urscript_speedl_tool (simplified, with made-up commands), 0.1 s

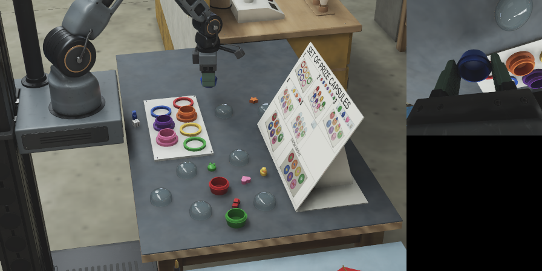R -5 1003 1872, 0 100 1, -2 1 -100, 52. Base. Camera 1084, -1 55 84, 100 2 0

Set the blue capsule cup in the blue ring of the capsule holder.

speedl(in_tool([-0.211, 0.131, 0.006, 0.02, -0.02, 0.47]), a=5)
rq_move(120)
set_base([0.000, 0.000, 0.00])
